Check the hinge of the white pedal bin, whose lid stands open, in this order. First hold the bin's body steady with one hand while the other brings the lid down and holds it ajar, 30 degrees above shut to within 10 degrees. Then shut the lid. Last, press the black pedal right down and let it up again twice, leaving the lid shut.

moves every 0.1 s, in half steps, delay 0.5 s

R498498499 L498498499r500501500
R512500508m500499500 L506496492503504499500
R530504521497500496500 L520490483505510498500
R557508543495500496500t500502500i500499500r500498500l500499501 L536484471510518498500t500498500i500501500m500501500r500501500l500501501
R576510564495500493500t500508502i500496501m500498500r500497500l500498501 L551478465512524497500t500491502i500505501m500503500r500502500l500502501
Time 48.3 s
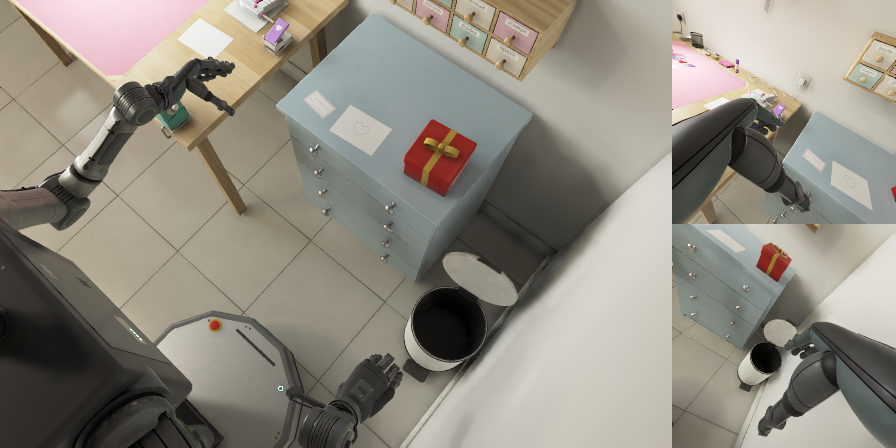C570 R500795260500600500566500575114t518487647i525624648m505625649r485625645l467623622e457765162 L418770438577563506510497401114t518513647i525376648m505376649r485375645l467377622e318778364

R586504575493500492500t500502501i500498501m500497500 L559476457515528496500t500498501i500502501r500502500
R582494578493500492500t500501500i500499500m500499500r500499500l500501499 L563474453517530497500t500499500i500501500m500501500r500501500l500499499
R575484579495498493500i500498500m500497500r500498500l500499500 L563472448518530495500i500501500m500502500r500502500l500501500
R571476579495496493500t500504501m500499500r500496500l500497502 L560472449518530495500i500501500m500501500r500501500l500498499
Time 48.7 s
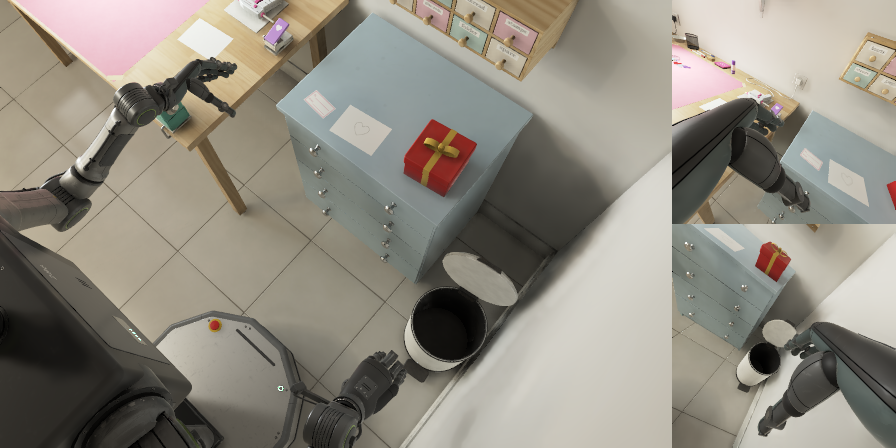C570 R503795263501600499566500575114t518487647i525624648m505624649r485625645l467623622e459766164 L420769436578563505507499400114t518513647i525376648m505376649r485376645l467377622e319778363

R569466583495494493500t500513502i500494501m500497500 L557474452518530495500t500499500i500502500m500503500r500503500l500501501
R568454584495494491500t500502500i500498500m500497500l500501500 L556476454517528497500t500494501i500502500m500501500r500504500l500503502
R563444582495494491500t500499500i500499500m500499500r500498500l500499501 L559476453517528497500t500498500m500501500r500502500l500501500
R556438576495494491500t500506501i500496501m500497501r500496500l500496502 L560474449518530495500t500497500i500501500m500501500r500503500l500501501
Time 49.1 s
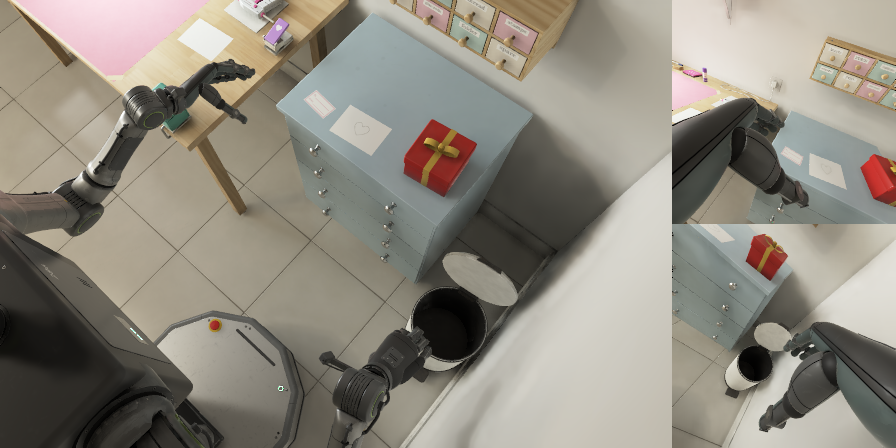C570 R518796276505600495565501576112t518491648i525621649m505622649r485622645l467621623e469773182 L432765428579562497490509401112t518508648i525379649m505378649r485378645l467379623e326780361

R551432569495494491500t500499499i500499500m500498500r500499500l500499501 L561472448518530495500t500490501i500505501m500504500l500502501
R546428565496492489500t500498500i500501500m500499500r500497500l500498501 L559474448518530495500t500499500i500501500m500502500l500498499
R545420562497492488500t500505500i500497500m500497499r500497500l501497501 L557476452518528495500t500501500i500502500m500504500r500502500l501500500
R544408561498492486500t500499499i500501499m500499500r500499500l500498501 L556476454518528495500t500498500m500501500r500503500l500502501
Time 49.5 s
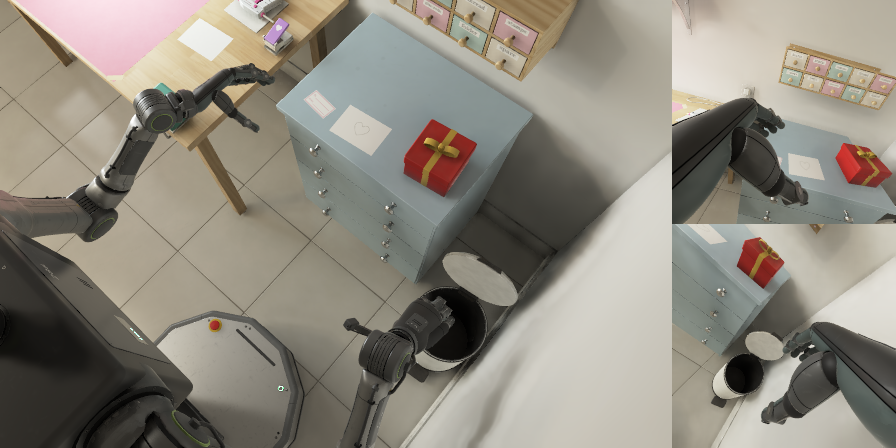C570 R531790291509599491563501578101t518498649i525616650m505618649r485618645l467620624e482775202 L443761419578561490472520406106t518505648i525382649m505380649r485382645l467380624e335782358

R542402556498492486500t500500499i500498499m500496500r500497500l500498501 L556476454518528495500t500487501i500506501m500503500r500503500l500506503
R539402548498492486500t500499498i500498499m500495500r500497500 L554476453518528495500t500499500i500501500m500503500l500499499
R536404540498494486500t500503500i500495500r500495500l500498501 L557476452518528495500t500501500m500501500r500502500l500499500
R532402535499494484500t500504500i500495500m500496500l500497501 L559474448519530494500t500496500i500503500m500503500r500503500l500501501
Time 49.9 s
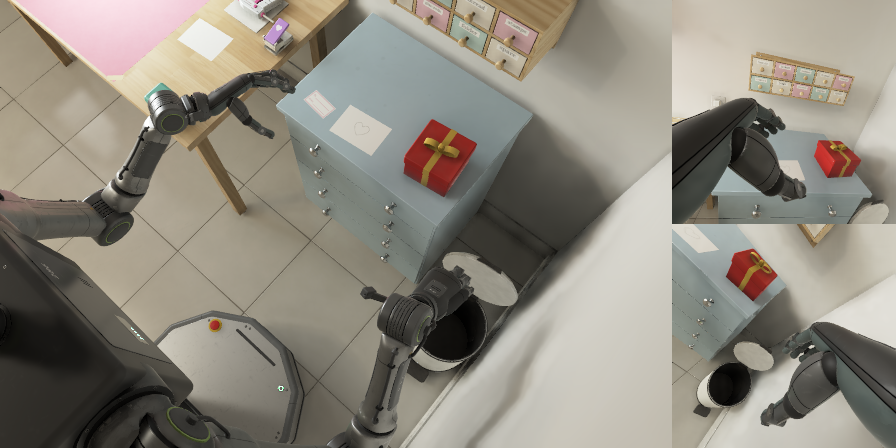C570 R541778304515598489559500580102t518496649i525616650m505616649r485615645l467616626e494772220 L454756410577561482456531416098t518500649i525385650m505383649r485384645l466380624e345783355

R531400533500494482500t500505500m500499500r500496500l500496501 L560474449519530494500t500502499i500499499m500502500r500502500l500504502
R531398528500494482500t500514501i500493501m500496500r500495500l500496501 L557476452518528495500t500502499i500502499m500504500r500502500l501506503
R530394526500494482500t500500499i500498500m500498500r500499500l500498501 L555476456516528494500t500503499i500499499m500501500r500502500
R531388524500494482500t500500499i500497500m500495500r500498500l500499501 L553476455517528493500t500491500i500505501m500503500r500503500l500503501
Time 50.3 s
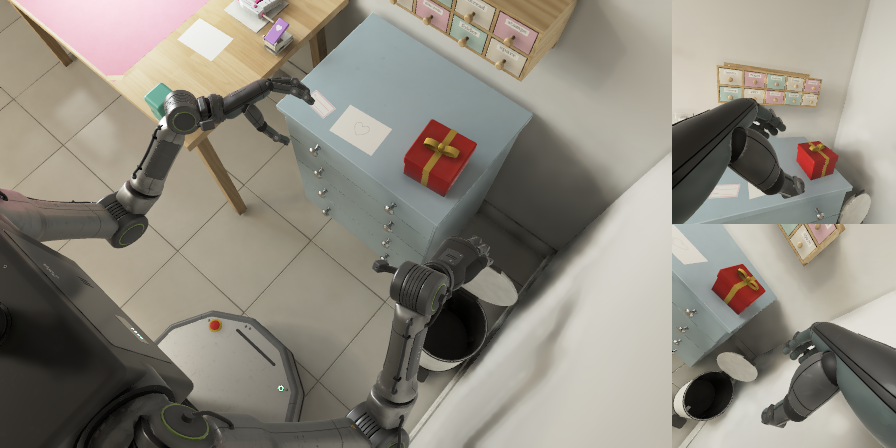C570 R550762314523597488555497583094t518500648i525612649m505611649r485611645l467613628e505764234 L465753401575562476443541429091t518496649i525388650m505387649r485387645l467382625e354782353

R530388521500494482500t500497500i500501500m500499500r500497500l500497501 L554474453517528493500t500499500i500503500m500502500l500501500
R529390519501494480500t500511500i500495500m500497500r500494500l500496501 L556474449520528492500t500497500i500504500r500503500l500503501
R528396516502496481500t500503500i500498500r500499500l500499500 L558474450520528492500t500491500i500507500m500504500
R528398516502496483500t500503500i500496500m500495500r500497500l500498500 L558474450519528494500t500500499i500502500m500503500
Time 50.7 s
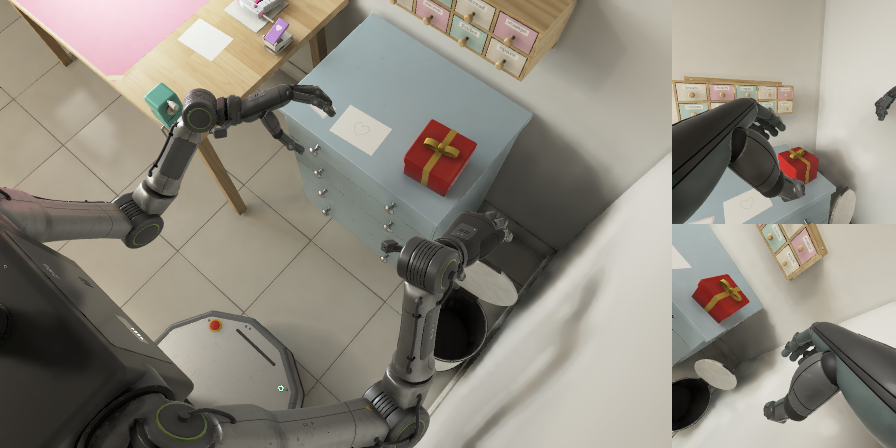C570 R556744320534594489552491585079t518510649i525605650m505608649r485606645l467608629e513755243 L476749392572563470433551445090t518498648i525389649m505390649r485390644l467388628e365780352

R528398516502496483500t500501500i500496500m500495500r500497500l500497500 L554476453517528493500t500499500i500502500m500501500r500502500l500502501
R528396516502496483500m500495500r500496500l500496500 L551474454517528493500t500503500m500503500r500503500l500502501
R530394517502496483500t500501500i500500499m500499500r500496500l500497500 L551476454518528491500i500501500
R532388520501496480500t500511500i500495500m500497500r500496500l500496500 L554474448518528491500m500501500r500501500
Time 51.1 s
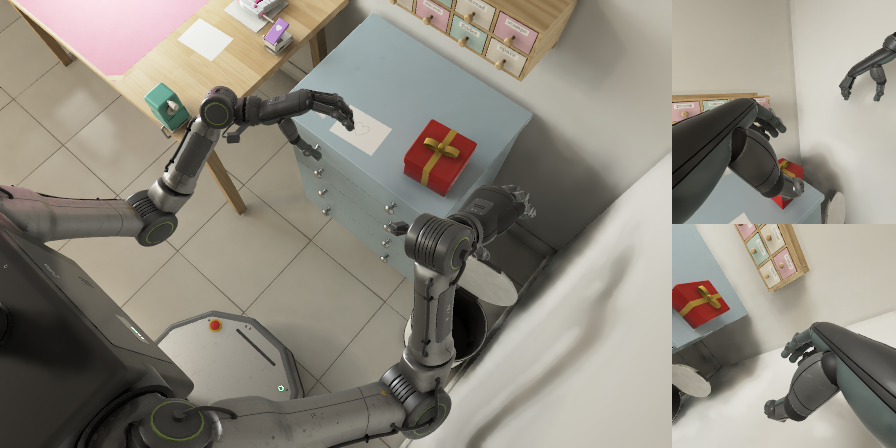C570 R563724324544589491547486587074t518512648i525602649m505604649r485602645l467604630e522743250 L487745383569563465428559464083t518493648i525393649m505392649r485393644l467391629e375776352

R535388524500496482500t500501500i500498500m500498500r500499500l500500499 L555474447518528491500t500499500i500502500m500502500r500502500l500502500
R535392524502496483500t500499500i500499500m500499500r500498500l500498500 L553474450520528492500t500496500m500501500r500503500l500503500
R535398524501494485500t500508499i500494500m500496500r500497500l500497500 L551476451519526494500t500488500i500506500m500503500
R532402525501494485500t500501500i500498500m500498500r500498500l500498500 L548476452517526493500t500498500i500502500m500503500l500501500
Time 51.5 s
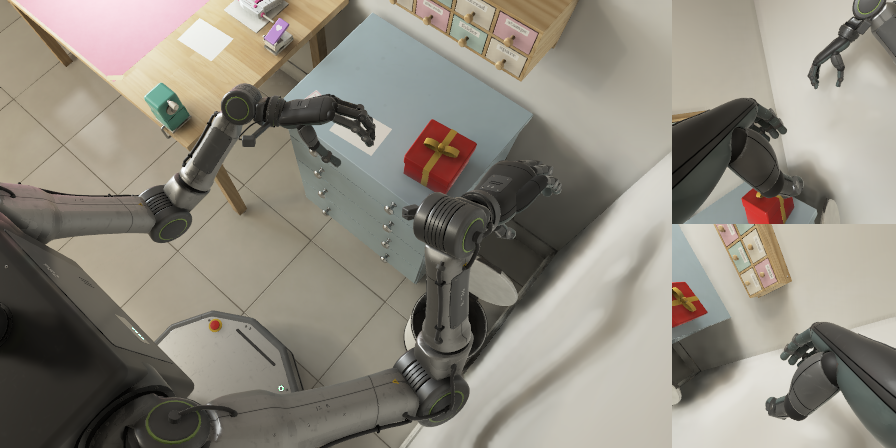C570 R569706327553584493543480588067t518513648i525598649m505599649r485599645l467600630e528731255 L497741374565565460426565485077t518491648i525396649m505395649r485396644l467393630e385771352

R533398527500494487500t500503500i500495500m500495500r500496500l500497500 L550476449517526493500t500498500i500502500m500502500r500502500l500502500
R535392533500496487500t500501500i500499500m500499500r500495500l500496500 L552476448520528492500t500503500r500501500l500501500
R537392538500494487500t501512498i500494499m500497499 L553478446520528492500t500501500i500502500m500503500r500503500l500502500
R535398542499494488500t500502500i500498500m500498500r500498500l500498500 L550478447519528494500t500497500m500501500l500502500
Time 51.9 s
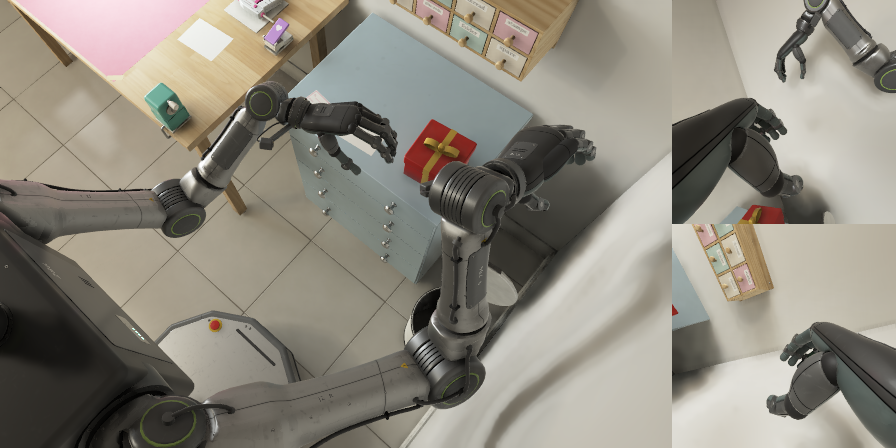C570 R577686331562579494539476589063t518516648i525596649m505597649r485596645l467598630e532718262 L508736365561567457428569506073t518489648i525398649m505397649r485398644l467396630e396764353

R530410539498494490500t500500501i500497500m500495500r500499500l500498500 L543480452516524494500t500499500m500501500l500501500
R524422534499494493500t499498501i500501501m500500501 L533484460515520496500t500498500i500501500m500501500l500501500
R514446522499496493500t500508499i500496500m500499500 L520488472511514496500t500501500m500502500
R505470512t500499500i500499500m500498500
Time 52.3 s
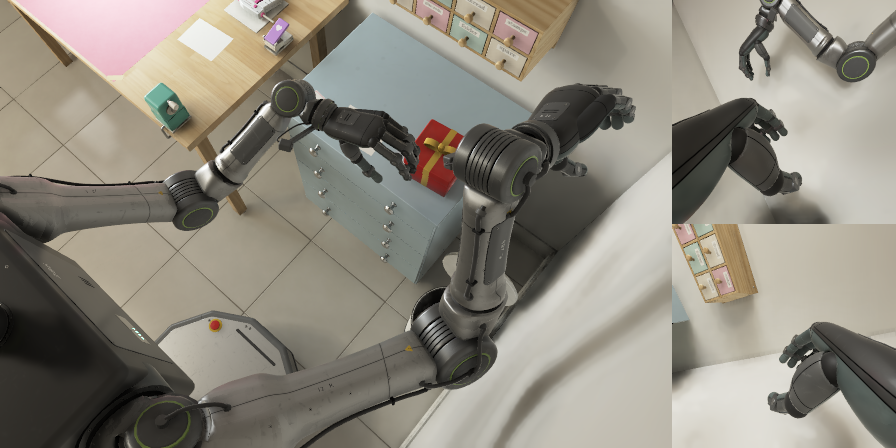C570 R583670335567574496535474590054t518521648i525591649m505593649r486591645l467594630e534704269 L516733357557569455433571523067t518485648i525401649m505400649r486400644l467398630e405755353

Rt500497500
L496498498
hold
hold
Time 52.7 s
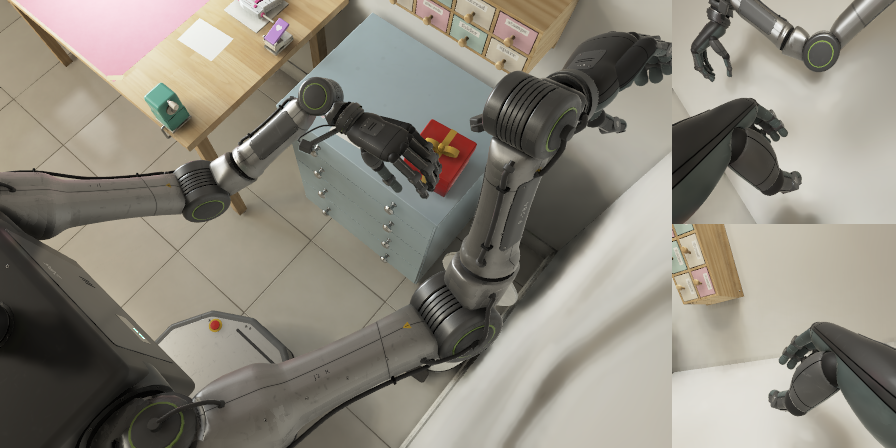C570 R591652343571571497530474592047t518525648i525589649m505590649r486589645l467591630e533690277 L525730347551572454441569543064t518484648i525403649m505402649r486402644l467400630e415745354

hold
R494496499
R491494500 L494496499
L494494499
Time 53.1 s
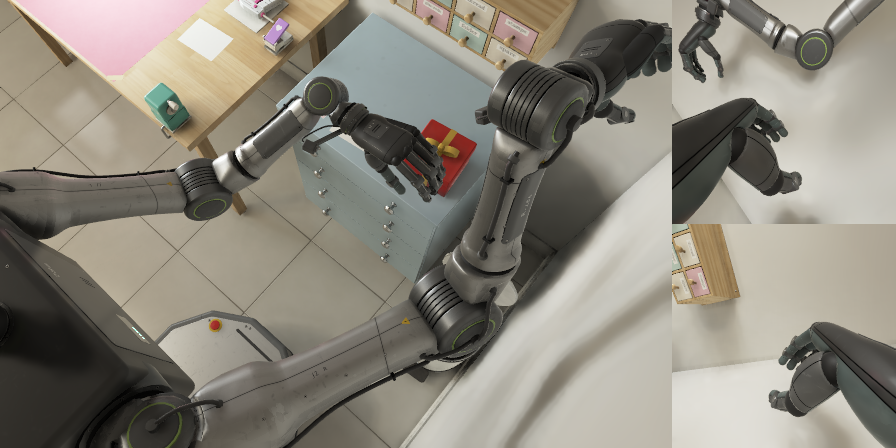C570 R591650344572569497529473592046t518524648i525587649m505588649r486589645l467591630e533687278 L526730346551573454443569545064t518485648i525403649m505403649r486402644l467401630e416743354

hold
R494496499 L494496499
hold
L496498500
hold
R496500498 L496500500
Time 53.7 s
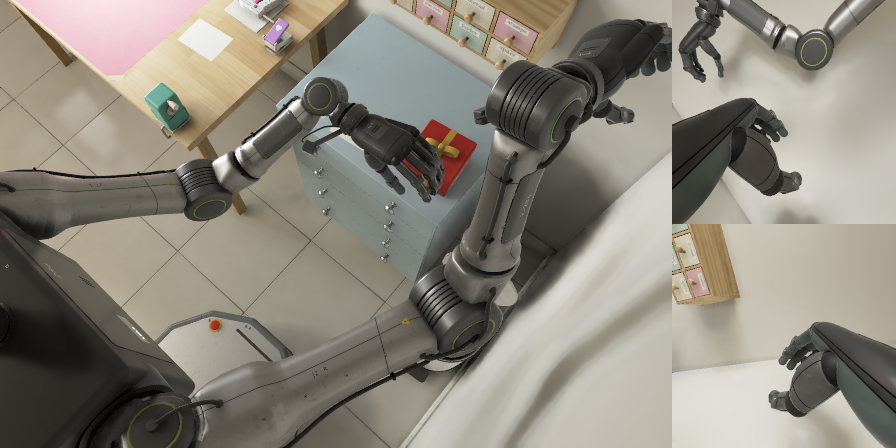C570 R591650344572569498529473592046t518524648i525587649m505588649r486589645l467591630e533687279 L526730346551573454443569545064t518485648i525403649m505403649r486402644l467401630e416743354

R496506498e499510502 L496506498e504502506
R496514498e499518502 L496514498e504510506
R496520500e498526504 L496522498e504518506
R496528500e498532504 L497528501e504524506
R496536500e498540504 L496536500e504534506
R496544500e498548504 L496544500e502540505
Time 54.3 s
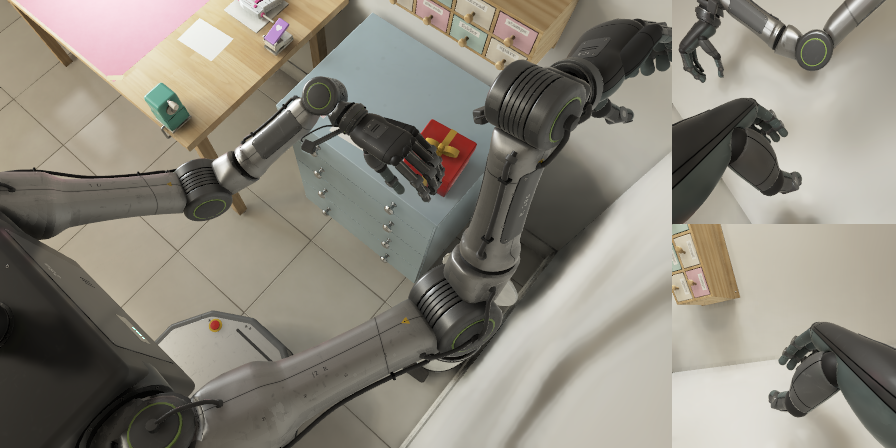C570 R591650344572569498529473592046t518524648i525587649m505588649r486589645l467591630e533687279 L526730346551573454443569545064t518485648i525403649m505403649r486402644l467400630e416743354

R496550500e499554502 L496552498e501544503
R496554500e500558500 L496556498e501544503
R496550500e499554502 L496550498e500542504
R496544500e499548502 L496544500e502540505
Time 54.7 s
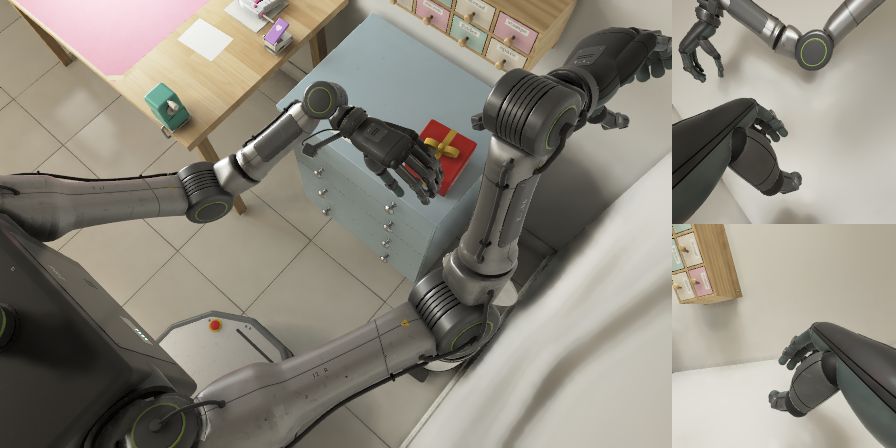C570 R591654344572569498529473592046t518524648i525587649m505588649r486589645l467591630e533691278 L526734346551573454443569545064t518485648i525403649m505403649r486402644l467401630e416747354

R496540500e499546502 L496542500e504538506
R496542500e499546502 L496544500e502540505
R496542498e499546502 L496542498e504540506
R496544498e499548502 L496544498e504542506
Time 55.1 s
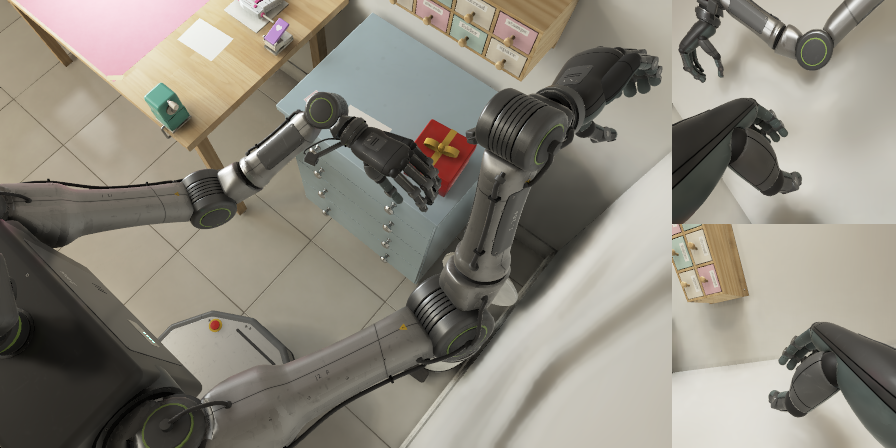C570 R591663344572569498529473592046t518524648i525587649m505588649r486589645l467591630e533700278 L526743346551573454443569545064t518485648i525403649m505403649r486402644l467401630e416756354

R496546498e499550502 L496546498e504542506
R496544500e498548504 L496546500e502542505
R496542500e498548504 L496544500e502540505
R496542500e498546504 L497542501e504540506
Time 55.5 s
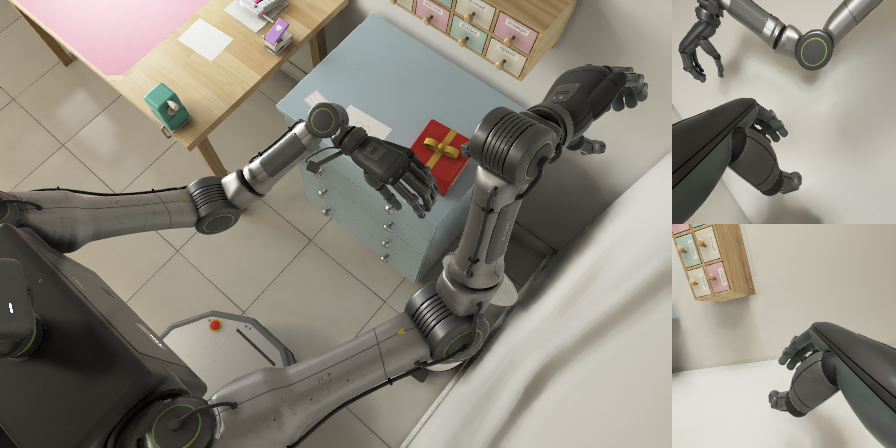C570 R591672344572569498529473592046t518524648i525587649m505588649r486589645l467591630e533709278 L526752346551573454443569545064t518485648i525403649m505403649r486402644l467401630e416764354

R496542500e498548504 L498542499e504542506
R496546500e499552502 L496546498e504544506
R496546500e499550502 L496546498e502544505
R496546498e499550502 L496546500e502542505
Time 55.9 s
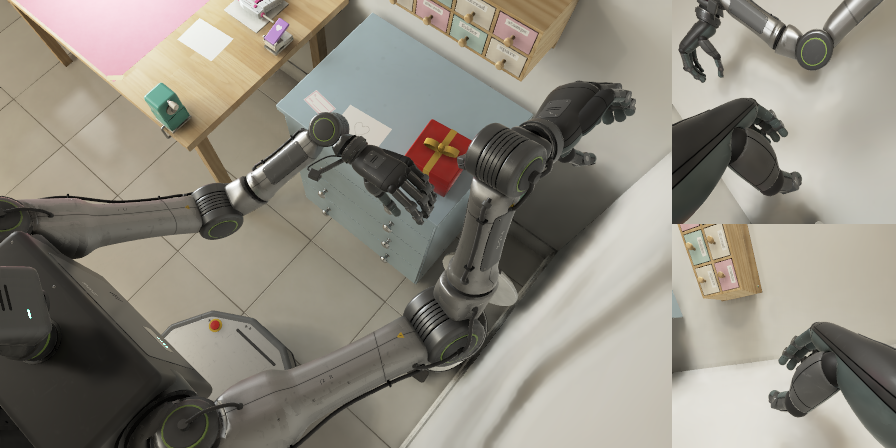C570 R591681344572569498529473592046t518524648i525587649m505588649r486589645l467591630e533718278 L526761346551573454443569545064t518485648i525403649m505403649r486402644l467401630e416773354

R496540498e499546502 L496542500e504540506
R496540498e499546502 L496542500e502540505
R496542500e498546504 L496542498e502540505
R496544500e499548502 L498544499e503540504
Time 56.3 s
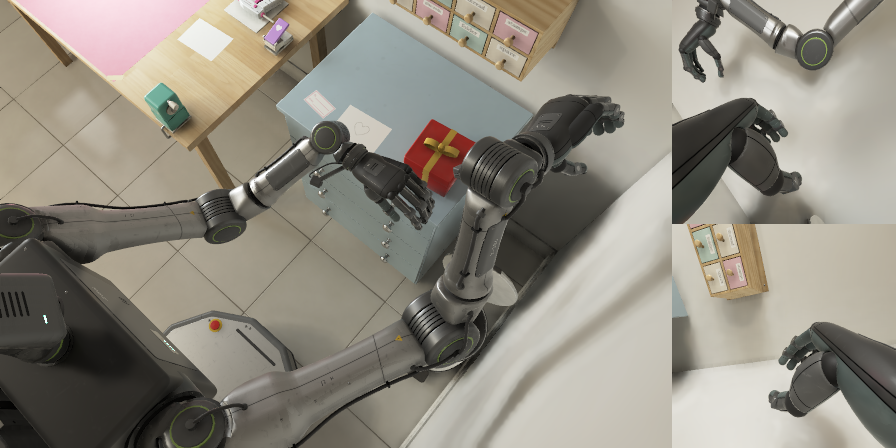C570 R591689344572569498529473592046t518524648i525587649m505588649r486589645l467591630e533726278 L526769346551573454443569545064t518485648i525403649m505403649r486402644l467401630e416781354

R496542500e498546504 L498542499e504540506
R496544500e499548502 L498544499e502542505
R496544500e499550502 L496544500e502542505
R496542500e499546502 L496542500e502542505
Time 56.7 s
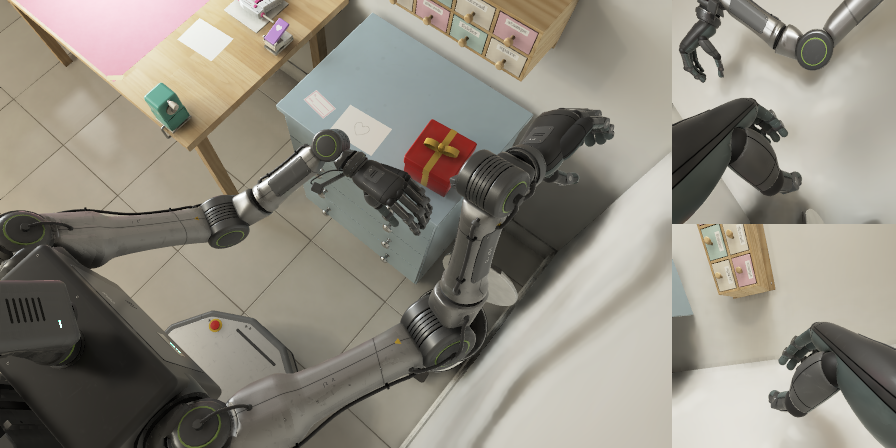C570 R591697344572569498529473592046t518524648i525587649m505588649r486589645l467591630e533735278 L526777346551573454443569545064t518485648i525403649m505403649r486402644l467401630e416789354

R496542498e499548502 L496544498e502542505
R496542498e499548502 L496544498e502542505
R498542499e499548502 L498544499e502542505
R497544501e499548502 L498544499e502542505
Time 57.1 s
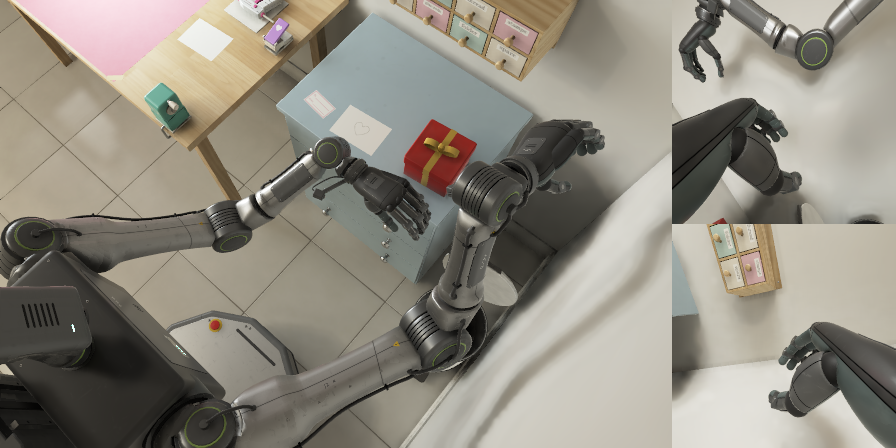C570 R591706344572569498529473592046t518524648i525587649m505588649r486589645l467591630e533743278 L526786346551573454443569545064t518485648i525403649m505403649r486402644l467401630e416798354

R496542500e498548504 L497542501e502542505
R496544500e499550502 L496544500e502544505
R496546500e499552502 L496546500e502544505
R496546500e499550502 L496546498e503544504
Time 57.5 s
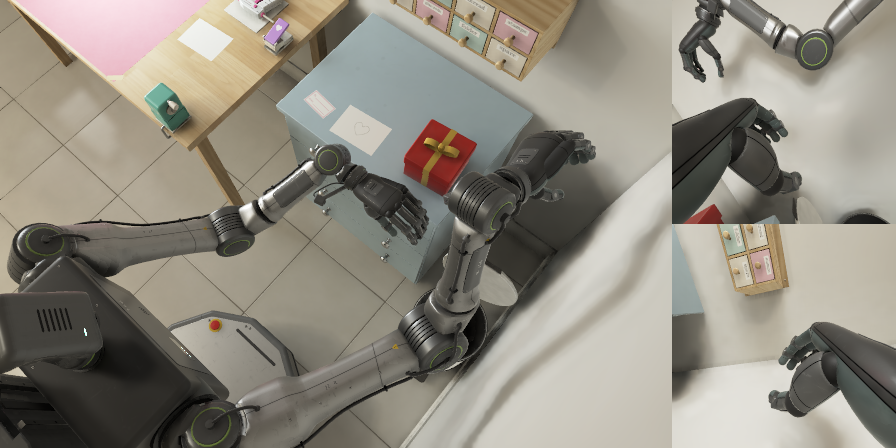C570 R591714344572569498529473592046t518524648i525587649m505588649r486589645l467591630e533751278 L526794346551573454443569545064t518485648i525403649m505403649r486402644l467401630e416806354

R498544499e499548502 L498544499e503542504
R498542499e499548502 L498544499e503542504
R496542498e499548502 L498542499e502542505
R496544500e499550502 L496546498e502544505
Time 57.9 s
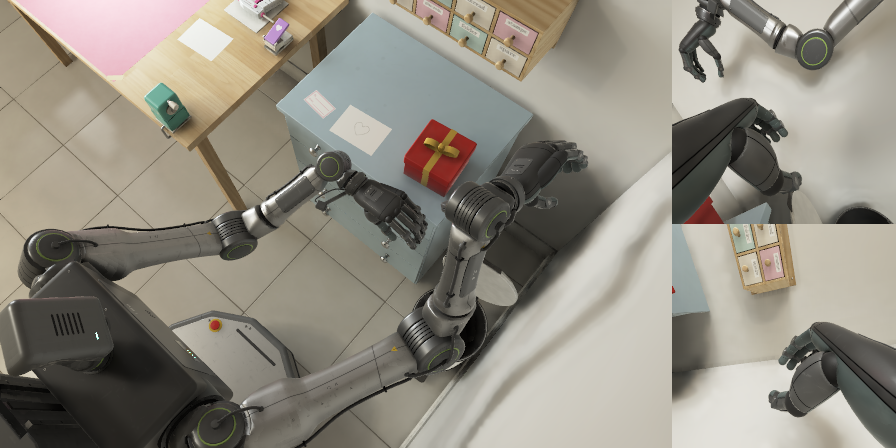C570 R591722344572569498529473592046t518524648i525587649m505588649r486589645l467591630e533760278 L526802346551573454443569545064t518485648i525403649m505403649r486402644l467401630e416815354

R496546500e499550502 L496546500e501544503
R497542501e499546502 L496542500e502542505
R496538500e498544504 L498538499e502540505
R496532500e498540504 L498534499e504538506
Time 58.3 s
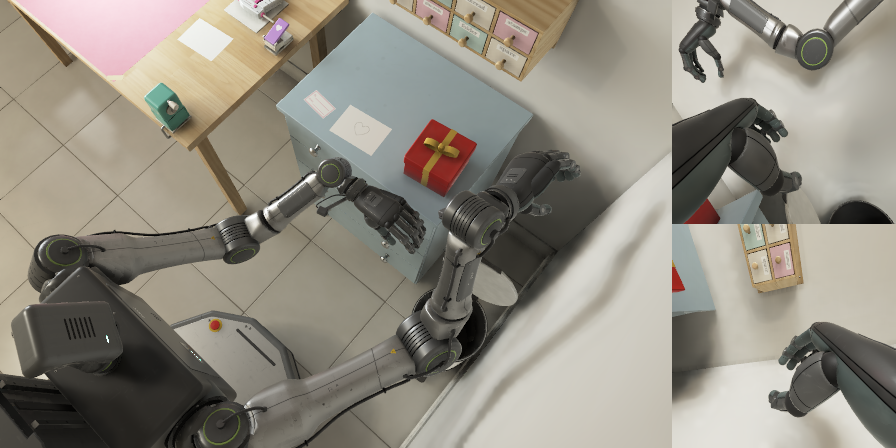C570 R591731344572569498529473592046t518524648i525587649m505588649r486589645l467591630e533768278 L526811346551573454443569545064t518485648i525403649m505403649r486402644l467401630e416823354

R496526498e498534504 L498528499e504534506
R498520499e498526504 L496520500e504524506
R498512499 L496512500e502514505
hold
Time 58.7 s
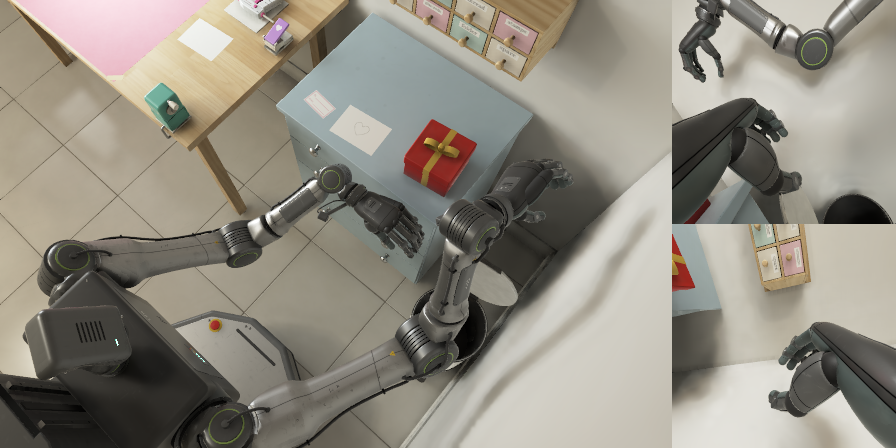C570 R591740344572569498529473592046t518524648i525587649m505588649r486589645l467591630e533777278 L526820346551573454443569545064t518485648i525403649m505403649r486402644l467401630e416832354

L498500499
hold
hold
R496500500 L498500499
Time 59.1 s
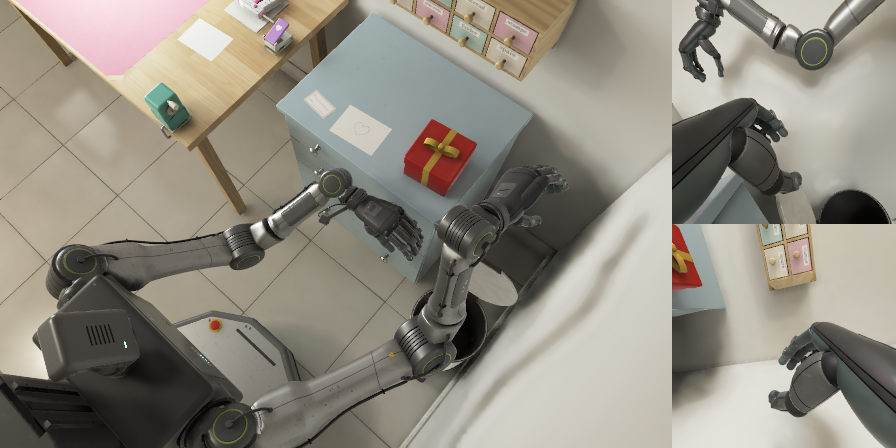C570 R591745344572569498529473592046t518524648i525587649m505588649r486589645l467591630e533783279 L526825346551573454443569545064t518485648i525403649m505403649r486402644l467401630e416838354

R496502500 L496504498
R496510500e499514502 L496510498e501508503
R496518498e499522502 L496518498e503518504
R498526499e499530502 L497526501e502526505
R498532499e499536502 L497532501e502532505
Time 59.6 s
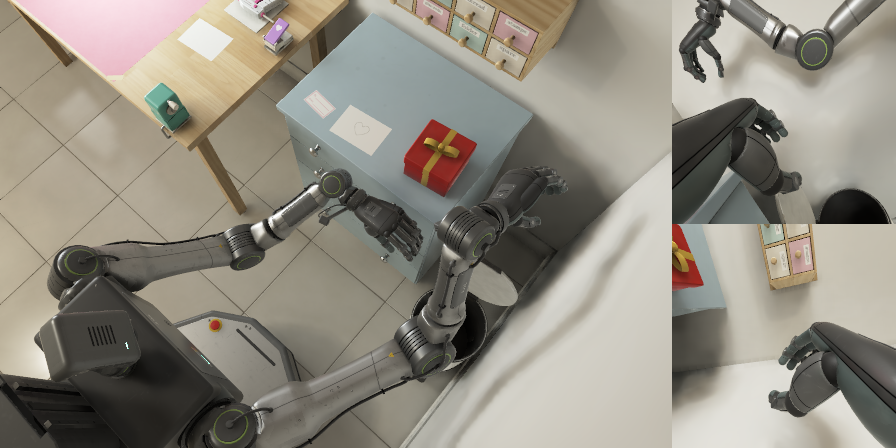C570 R591746344572569498529473592046t518524648i525587649m505588649r486589645l467591630e533784279 L526826346551573454443569545064t518485648i525403649m505403649r486402644l467401630e416839354

R497538501e499544502 L497538501e502538505
R496546500e499552502 L498546499e501544503
R496554500e500558500 L498554499e499548502
R498554499e500558500 L498556499e499548502
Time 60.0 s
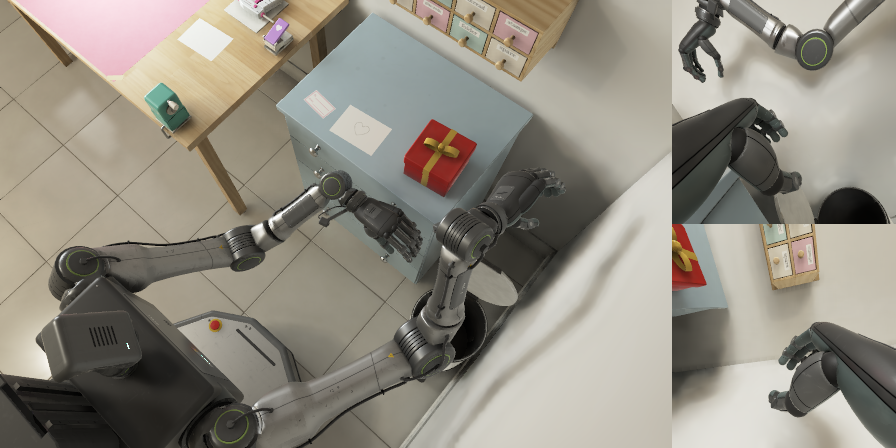C570 R590749344572569498529473592046t518524648i525587649m505588649r486589645l467591630e533786279 L526829346551573454443569545064t518485648i525403649m505403649r486402644l467401630e416841354

R498552499e500556500 L498554499e499548502
R496546500e499552502 L498548499e501546503
R496544500e499550502 L496544498e501546503
R496544500e499550502 L496544498e501544503
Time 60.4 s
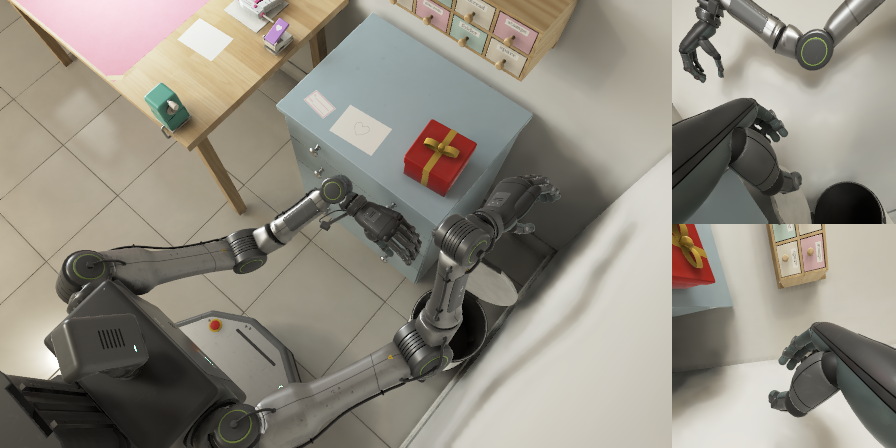C570 R591757344572569498529473592046t518524648i525587649m505588649r486589645l467591630e533793279 L526837346551573454443569545064t518485648i525403649m505403649r486402644l467401630e416848354

R498542499e499548502 L497542501e501542503
R498542499e499546502 L497542501e502542505
R498544499e499548502 L497544501e502544505
R496546500e499552502 L498548499e501546503
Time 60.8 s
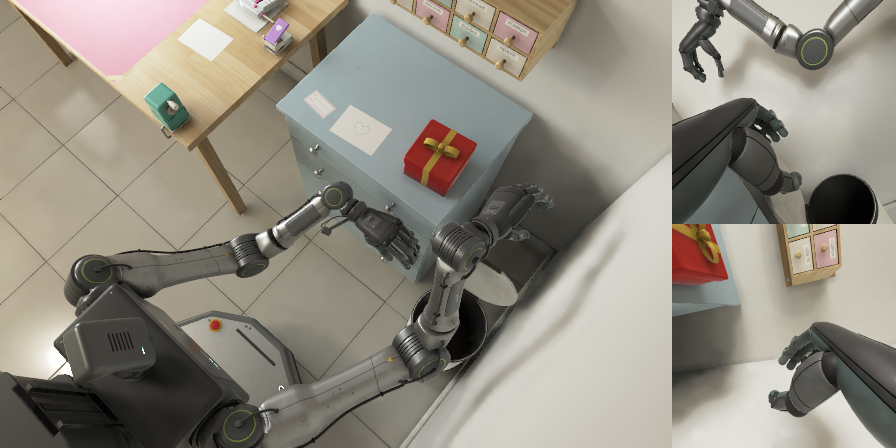C570 R591767344572569498529473592046t518524648i525587649m505588649r486589645l467591630e533803278 L526847346551573454443569545064t518485648i525403649m505403649r486402644l467401630e416857354

R496546500e499552502 L498548499e501546503
R497544501e499550502 L498546499e501546503
R498544499e499550502 L498544499e501546503
R498546499e499552502 L498546499e501546503
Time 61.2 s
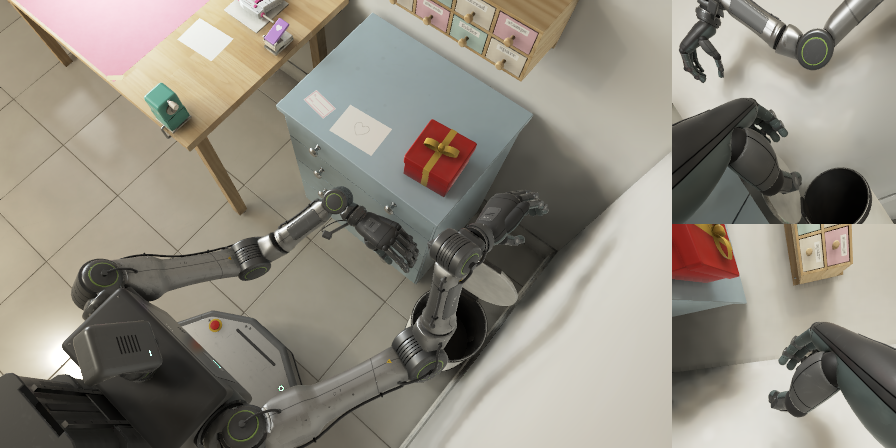C570 R591775344572569498529473592046t518524648i525587649m505588649r486589645l467591630e533811278 L526855346551573454443569545064t518485648i525403649m505403649r486402644l467401630e416866354

R496546498e500552500 L498546499e501546503
R496546500e499552502 L498546499e501546503
R497544501e499550502 L497546501e501546503
R497544501e499550502 L497546501e501546503
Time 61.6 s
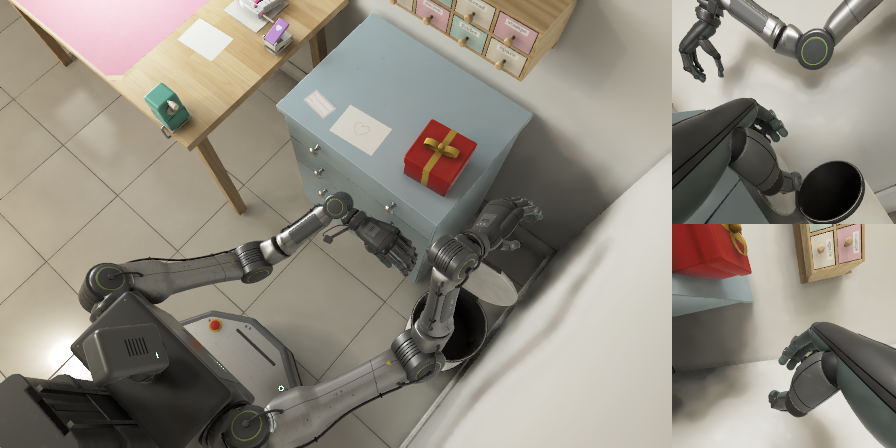C570 R591784344572569498529473592046t518524648i525587649m505588649r486589645l467591630e533820278 L526864346551573454443569545064t518485648i525403649m505403649r486402644l467401630e416875354

R498544499e499550502 L497546501e501546503
R498544499e499550502 L498544499e501546503
R498544499e499550502 L498544499e501546503
R497544501e499550502 L498544499e501546503
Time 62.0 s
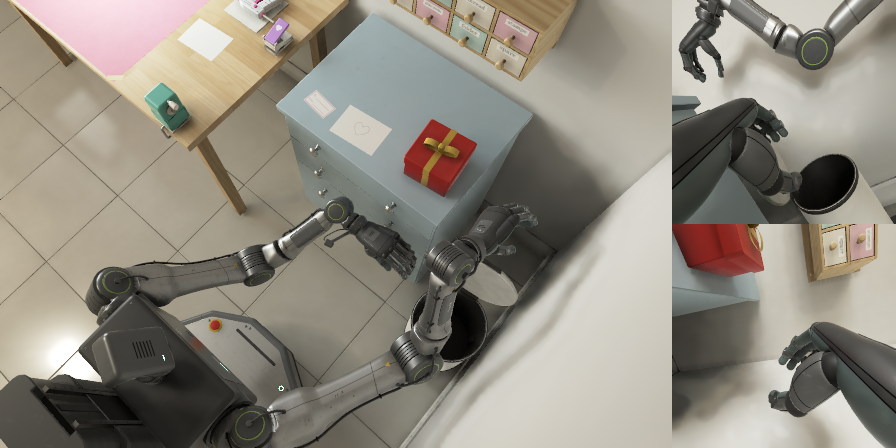C570 R590793344572569498529473592046t518524648i525587649m505588649r486589645l467591630e533829278 L526873346551573454443569545064t518485648i525403649m505403649r486402644l467401630e416883354

R496546500e499552502 L498546499e501546503
R496546500e499552502 L498546499e501546503
R498544499e500550500 L498544499e501546503
R498546499e500550500 L498546499e501546503
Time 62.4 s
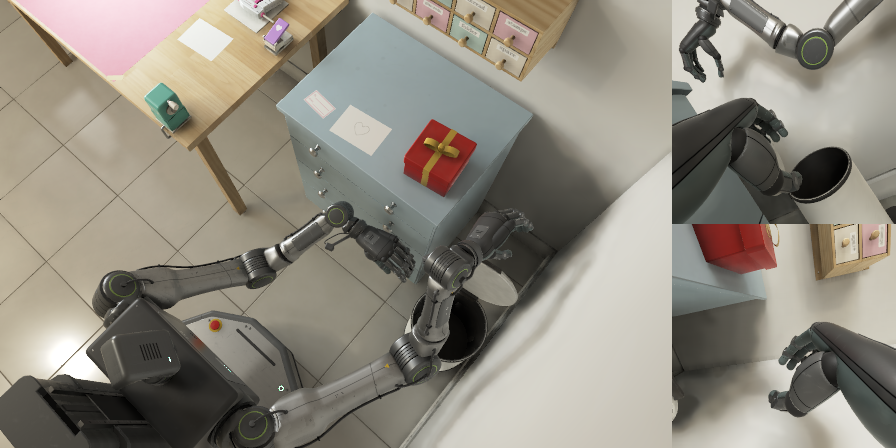C570 R591801344572569498529473592046t518524648i525587649m505588649r486589645l467591630e533837278 L526881346551573454443569545064t518485648i525403649m505403649r486402644l467401630e416892354

R498544499e500550500 L498544499e501546503
R497544501e499550502 L498546499e501546503
R497544501e499550502 L498546499e501546503
R497544501e499550502 L497544501e501546503
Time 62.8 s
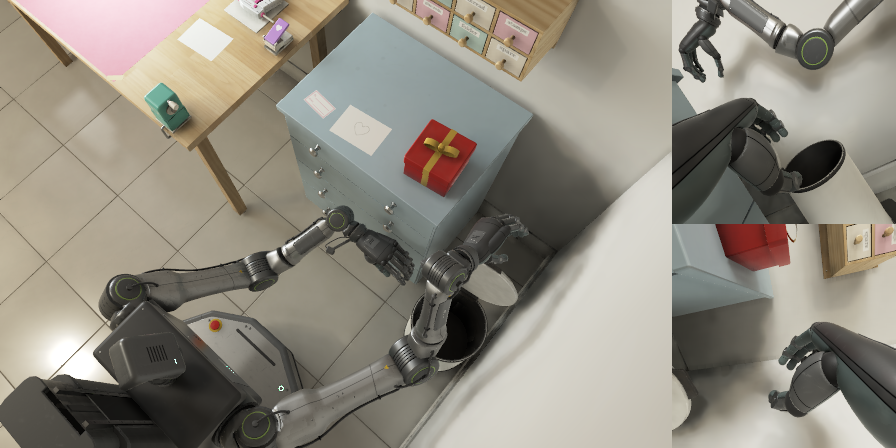C570 R590810344572569498529473592046t518524648i525587649m505588649r486589645l467591630e533846278 L526890346551573454443569545064t518485648i525403649m505403649r486402644l467401630e416901354

R498546499e500552500 L497546501e501546503
R498544499e500550500 L497544501e501546503
R498544499e500550500 L498544499e501546503
R498544499e499550502 L498544499e501546503
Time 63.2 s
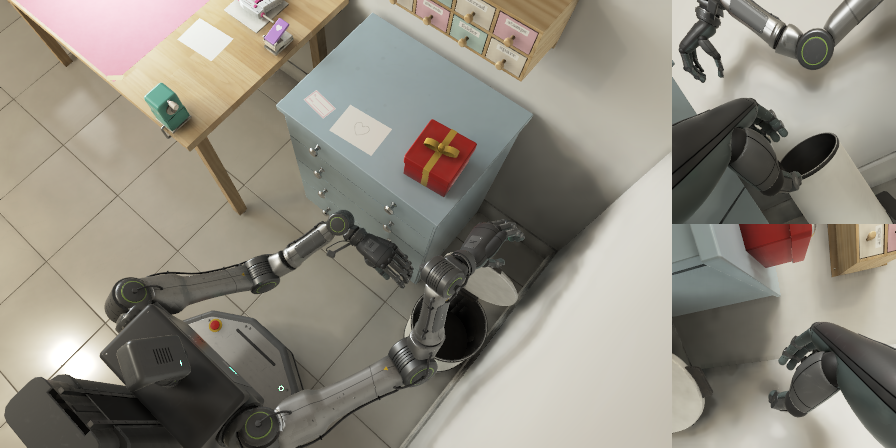C570 R590819344572569498529473592046t518524648i525587649m505588649r486589645l467591630e533855278 L526899346551573454443569545064t518485648i525403649m505403649r486402644l467401630e416909354

R498546499e500552500 L498546499e501546503
R498542499e499550502 L500544500e501546503
R497542501e499548502 L500542500e501546503
R497538501e498544504 L498538499e503544504
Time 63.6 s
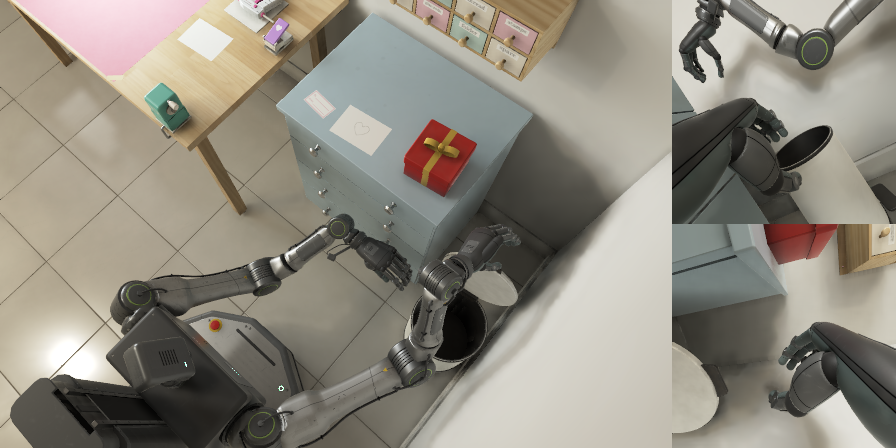C570 R591828344572569498529473592046t518524648i525587649m505588649r486589645l467591630e533863278 L525907346551573454443569545064t518485648i525403649m505403649r486402644l467401630e416918354

R497532501e498540504 L498532499e503540504
R498524499e499532502 L498526499e503532504
R498516499 L498518499e501522503
R498508499
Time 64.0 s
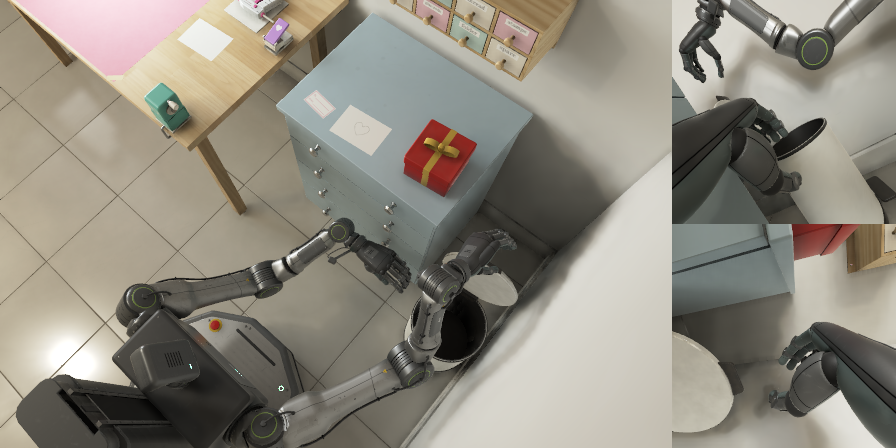C570 R591836344572569498529473592046t518524648i525587649m505588649r486589645l467591630e533872278 L525916346551573454443569545064t518485648i525403649m505403649r486402644l467401630e416927354

hold
hold
E499497
E493478
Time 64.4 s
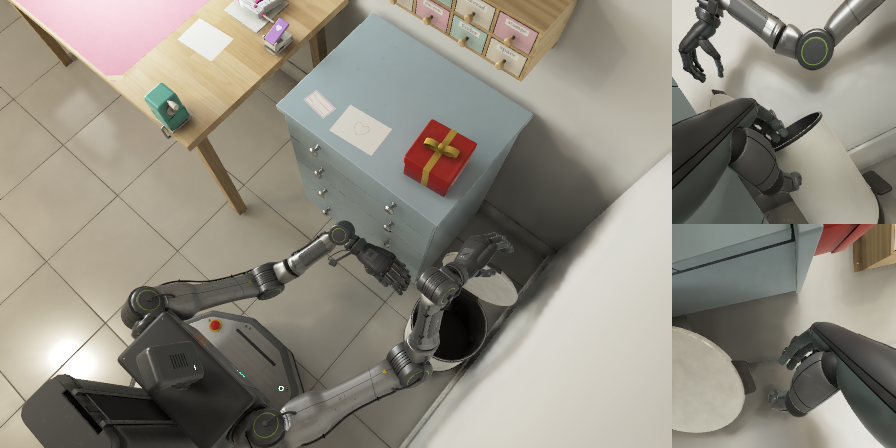C570 R591842344572569498529473592046t518524648i525587649m505588649r486589645l467591630e532879279 L525922346551573454443569545064t518485648i525403649m505403649r486402644l467401630e416934354

E483449
E473419
E468403
E470408
E478435
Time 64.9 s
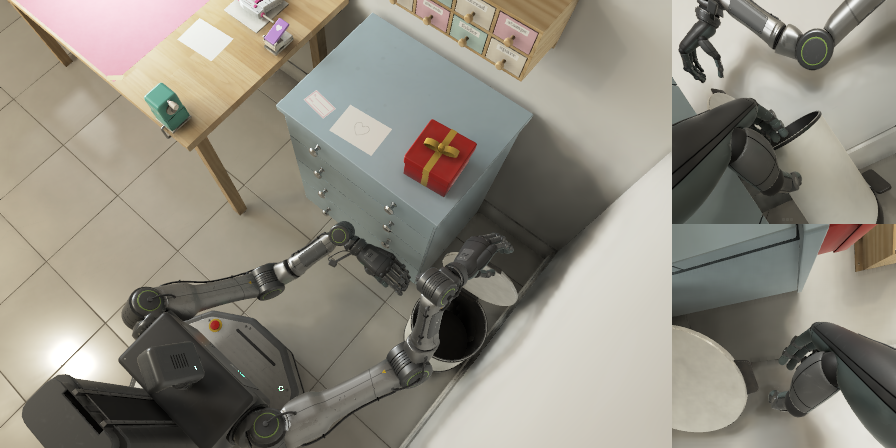C570 R591843344572569498529473592046t518524648i525587649m505588649r486589645l467591630e532880279 L525923346551573454443569545064t518485648i525403649m505403649r486402644l467401630e416936354

hold
hold
hold
hold
